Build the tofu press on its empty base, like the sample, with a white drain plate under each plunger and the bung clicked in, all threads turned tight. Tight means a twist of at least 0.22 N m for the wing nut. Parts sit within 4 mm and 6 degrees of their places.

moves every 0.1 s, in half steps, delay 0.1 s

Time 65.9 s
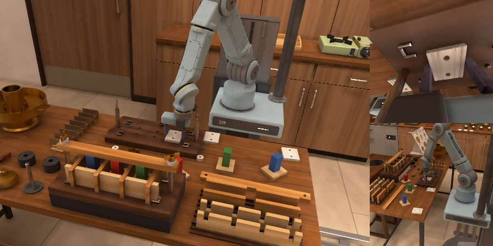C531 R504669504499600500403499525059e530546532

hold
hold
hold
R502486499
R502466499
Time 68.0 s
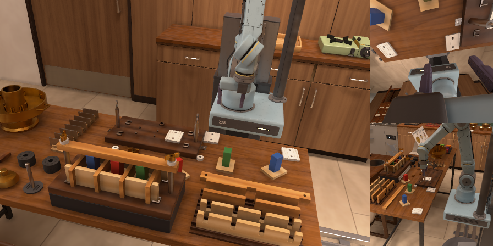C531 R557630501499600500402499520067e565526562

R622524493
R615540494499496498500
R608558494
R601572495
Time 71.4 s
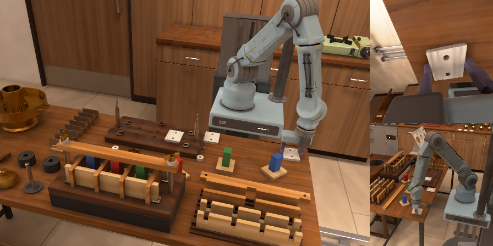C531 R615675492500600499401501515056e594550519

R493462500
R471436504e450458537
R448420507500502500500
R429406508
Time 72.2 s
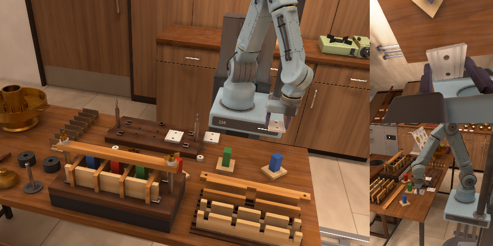C531 R593643495500600499401501517056e574532541

R395428513503502500500
R382452513500502500500
R375474513500502500500
R369490515
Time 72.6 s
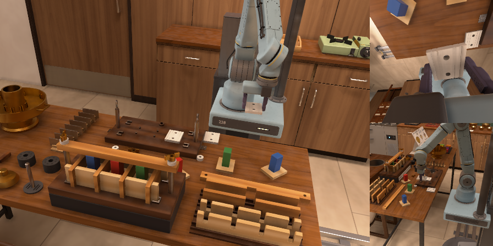C531 R570630498501600499402501518056e566526559

R368496517501504502500
R370500517
R368502517
R369502515498502501500
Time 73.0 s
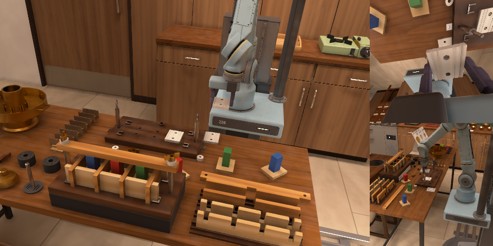C531 R542629502500600500402500520056e561526561

R368500517498504501500
R370502517
R372510516
R379534515500502500500
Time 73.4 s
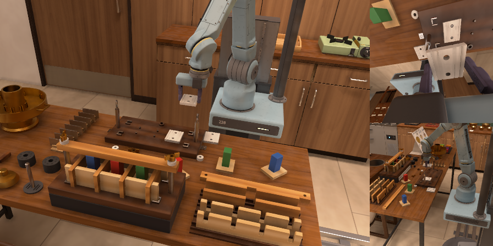C531 R513629506500600499402500522056e552528558

R391562514500504500500
R413592510
R440610507500502503500
R460610503500502503500
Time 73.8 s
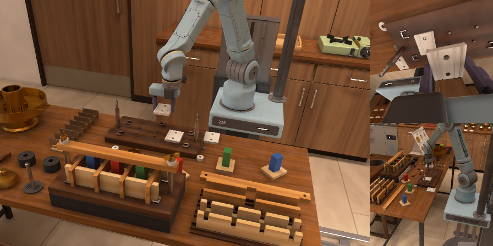C531 R492645508501600499403501523056e536535549

R471598502
R483572500
R493546500500502500500
R500520500
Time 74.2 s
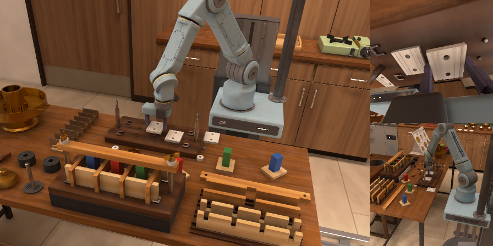C531 R486663509500600499403500524056e522545540

hold
hold
hold
hold
R500504500
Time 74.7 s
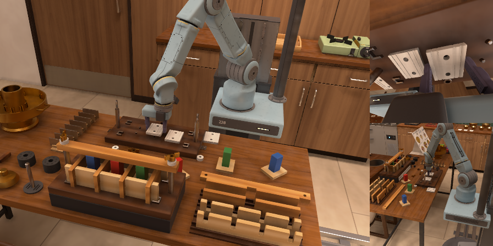C531 R486665509500600500403500525056e521547538

R500508500
R500512500
R502514499
R502516499
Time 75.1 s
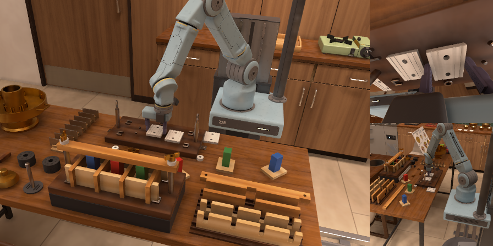C531 R486666509500600500403500525056e520548538

R500512500
R500506500
hold
hold
R500500500500500500510
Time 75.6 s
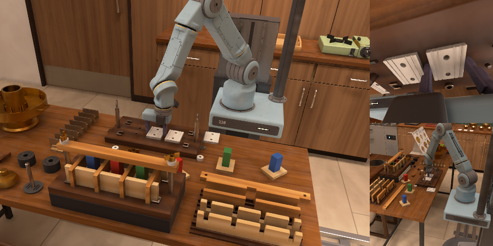C531 R486669509500600499403500525056e519549536

R500500500500500500507
hold
hold
hold
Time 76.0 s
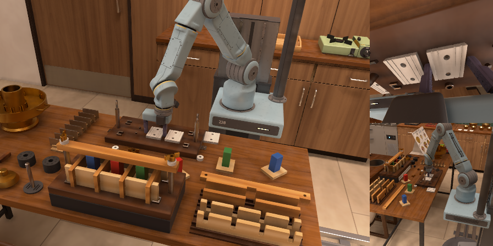C531 R486669509500600499403500525064e519549536

hold
R500484500
R503466500
R510440500500506500500
R516420498500516500500
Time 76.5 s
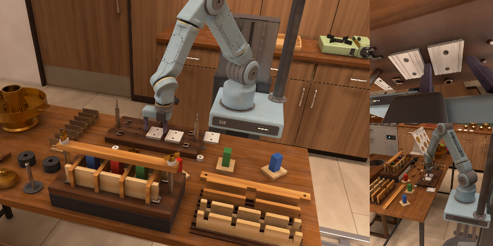C531 R487664509500600499403500525064e521547538

R533402498501536502500
R553398498502554499503
R574404495502566499500
R584420495502568499500
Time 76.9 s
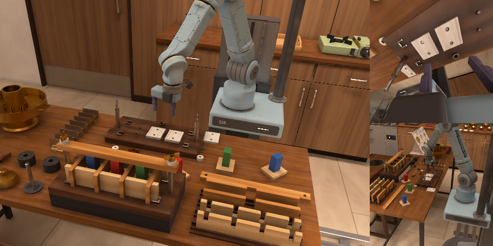C531 R496643508500600499416500554067e536536545

R581448495502558499500
R570476497502544499500
R562492496500534500500
R558506497500532500503
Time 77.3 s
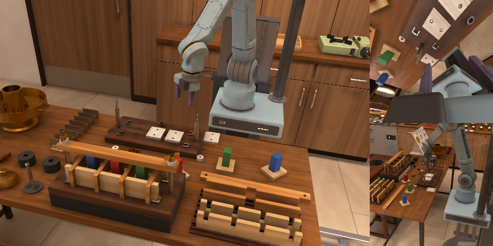C531 R512633507500600500443500582067e551529553

R569528496500544500500
R584550495500556500500
R584574495499562498500
R572590496499564498500
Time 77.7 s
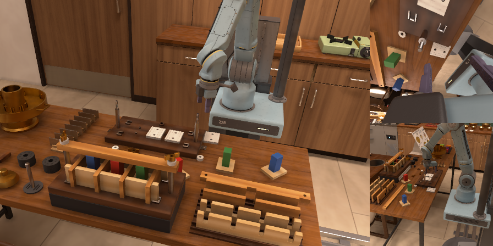C531 R528641507500600499475501597070e557529552

R559592496500560500500
R549580498500548500500
R533560500500534500500
R517534500500520500500
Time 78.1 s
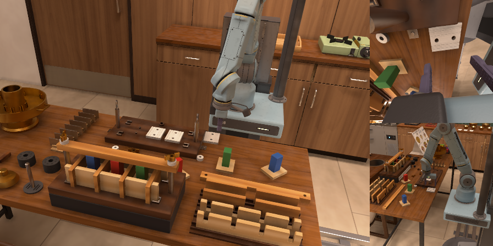C531 R540660506500600499516501599070e560535537

R510514500499510498500
hold
R500500500
hold
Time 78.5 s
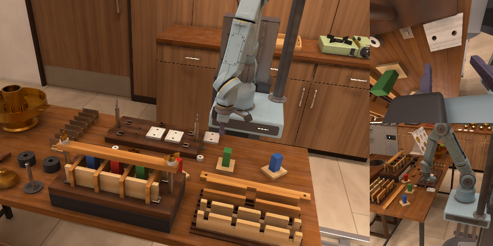C531 R542662506500600499523501597070e559537533

hold
R493510500504498499496
R484520502507498500500
R476530501510498497500
R472534503512498496506
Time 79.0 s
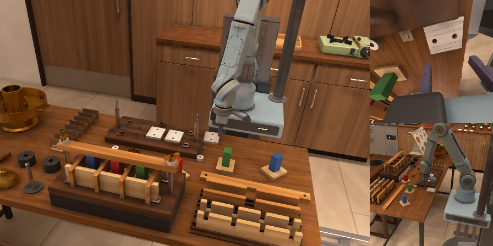C531 R540664506500600502522498598066e558539530

R477530502510498497500
R484520502507500500500
R491508502
R497502500
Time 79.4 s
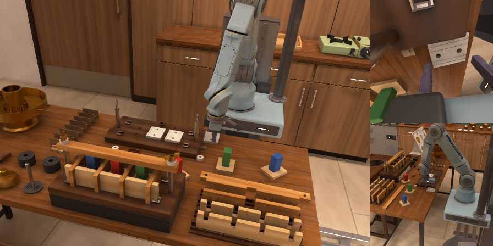C531 R535670506502600509521491597072e554544523

hold
hold
hold
R500506500
R500512500
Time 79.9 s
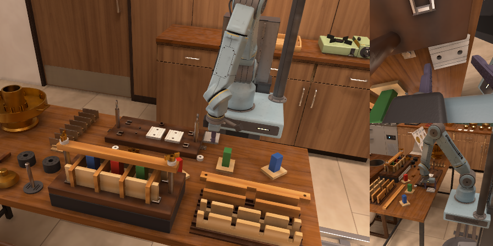C531 R535671506502600509521490597072e554544522

R500516500
R501514502
R502508503
R501504504
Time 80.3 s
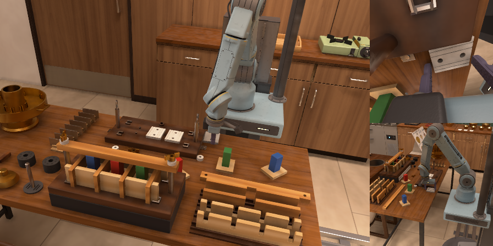C531 R535674506502600509521490597072e552546520

R501502504494500502500
R501504502490500503500
R500504500487500502500
R500504500487500502500
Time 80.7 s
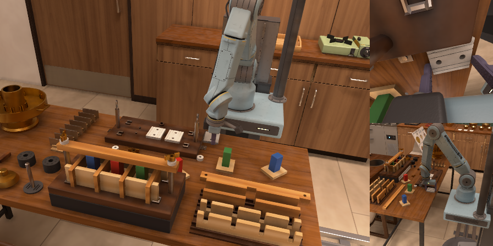C531 R535674507501600506521494598072e551546521

hold
R500500500
hold
R500500500500500500486
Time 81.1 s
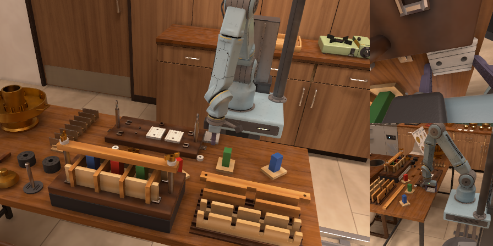C531 R535675507500600500521500598072e547545523

R500500500
hold
hold
hold
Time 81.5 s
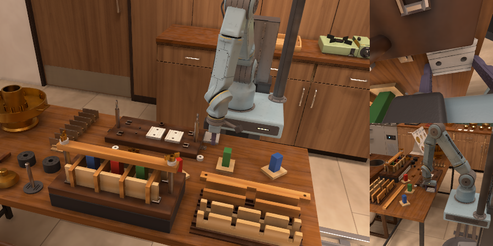C531 R535675507500600500521500598069e547545523

hold
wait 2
R502484499
R504464499
R504438499
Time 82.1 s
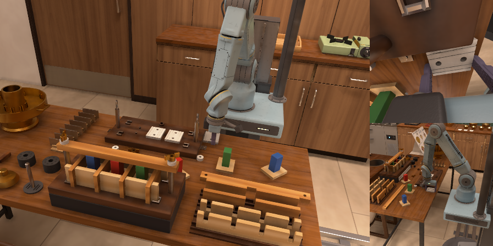C531 R535674507500600500521500598069e548545524

R500420500
R492404499
R483398500
R469392498
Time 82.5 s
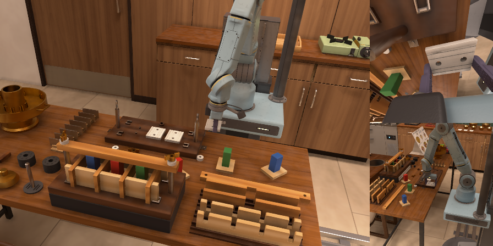C531 R535657507500600499521501598069e558535537

R452396499
R422418499500502500500
R392450499
R378478497500502500500
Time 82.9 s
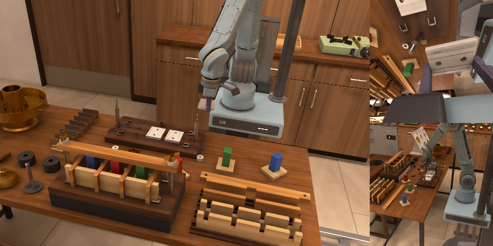C531 R525636507500600499522501598069e560528552

R373496497
R374510499501502502500
R374522499
R384540499498502501500
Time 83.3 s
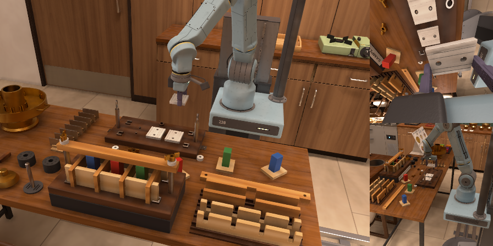C531 R498634506500600500523500597069e549533544

R393560500e412552456
R404582499e410560457
R416592498500502500500e414566459
R433588497
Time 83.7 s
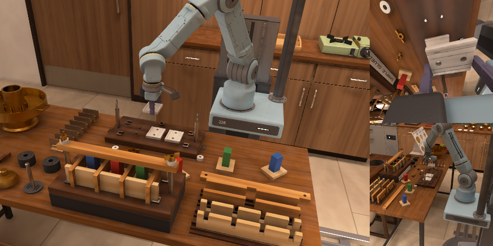C531 R474646506500600499524501597069e530544534

R447578500
R469556498
R484536499
R497516500
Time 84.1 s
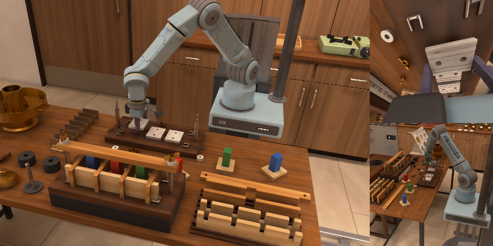C531 R462662506500600500524500597069e517556528

hold
hold
hold
hold
R501504502
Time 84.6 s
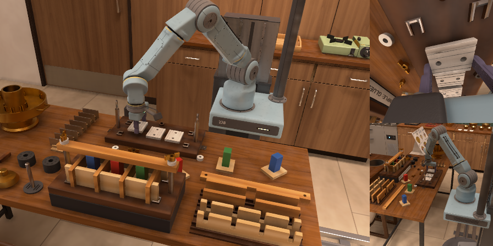C531 R462664506500600500524501597069e516558527

R501506502
R500508500
R500510500
R500512500
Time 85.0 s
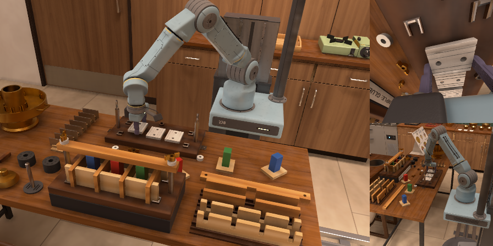C531 R462666506500600500524500597069e516558527

R500514500
R500512500
R501510502
hold
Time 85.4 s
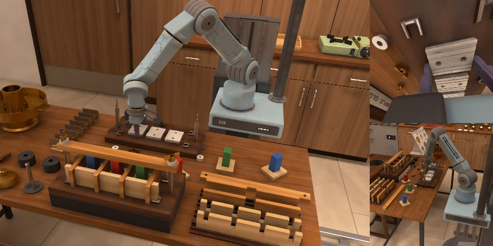C531 R462668506500600500524500597069e515560526

hold
hold
R500500500
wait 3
R500500500500500500510
hold
hold
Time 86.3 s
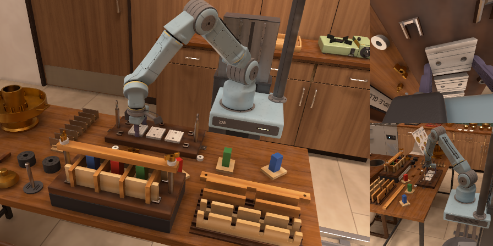C531 R462668506500600500524500597069e515560526

hold
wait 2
R500488500
R499472498
R499446498
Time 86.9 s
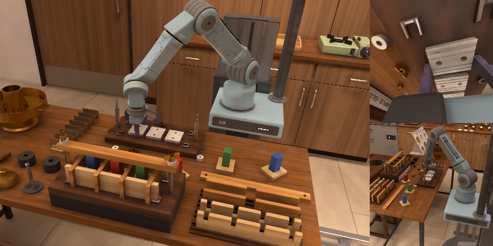C531 R462668506500600500524500597072e515559527

R499420498
R500400500
R500396500
R500406500
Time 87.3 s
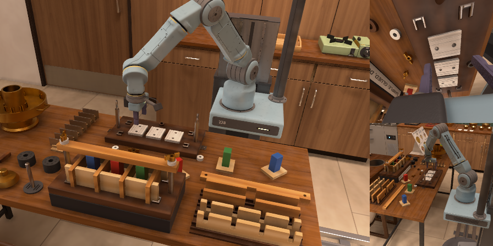C531 R462652506500600499524501597072e521552531

R500422500
R500448500
R500468500
R500486500
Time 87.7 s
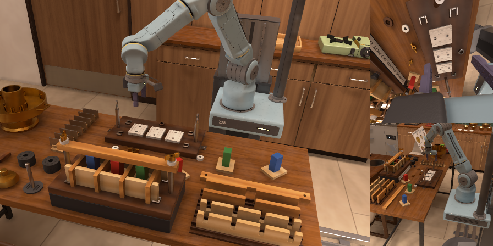C531 R462635506500600499524501597072e527545536

hold
hold
R500500500
R500490500e498490501
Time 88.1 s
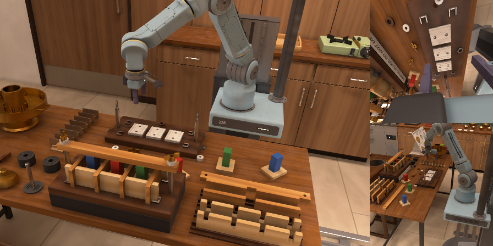C531 R462633506500600500524500597072e527545536

R500474500e498472501
R500458500e500460500
R500454500e500458500
R500456500e500458500
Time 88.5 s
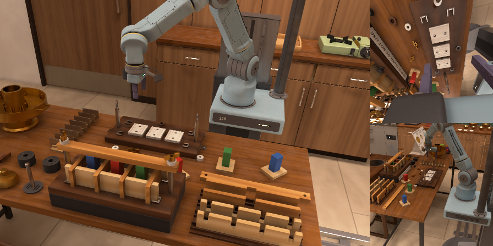C531 R462626506500600500524500597072e527540536

R500468500e497462500
R500484500e496478498
hold
hold
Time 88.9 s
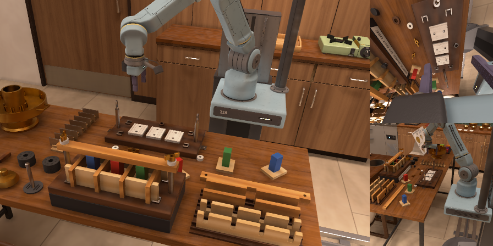C531 R462621506500600500524500597072e527532536

hold
hold
hold
B500493500
B500479500
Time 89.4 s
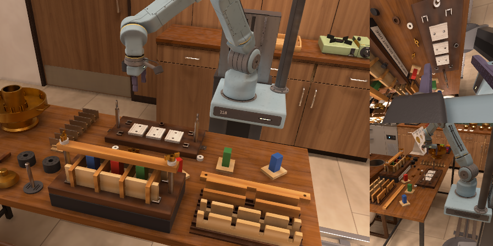C531 R462620506500600500524500597072e527532536

B500466500
B500461499
B500465499
B500480500
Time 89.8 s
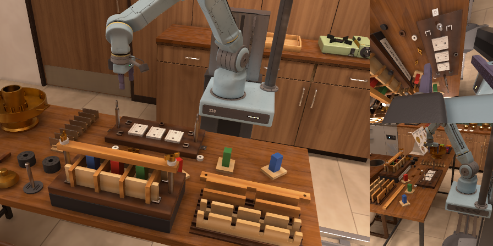C531 R448621510500600500525500597072e515532539

hold
hold
hold
hold
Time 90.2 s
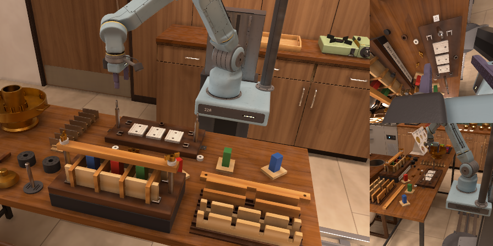C531 R445620510500600500524500597072e510532541

hold
R499502498500498500500
R494508489501490502500
R489518478501476504491
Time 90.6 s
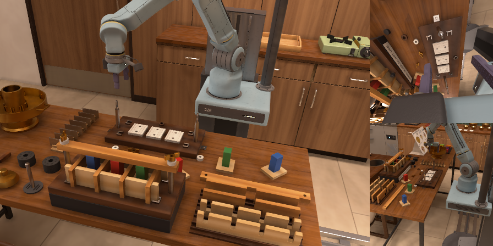C531 R445621510500600500523500597072e510532540

R479536458500456507500
R467552442500438513485
R462560429498426514500
R462562429496422515493
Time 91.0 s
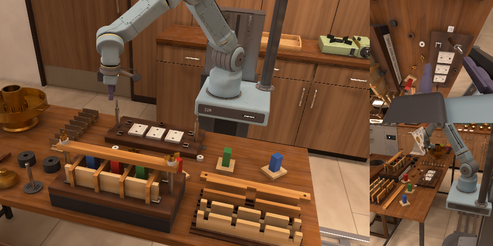C531 R439630500493600499485500599056e505538536

R463566430494422515500
R465570434491422514492
R469574438490422513500
R472578443488424511494
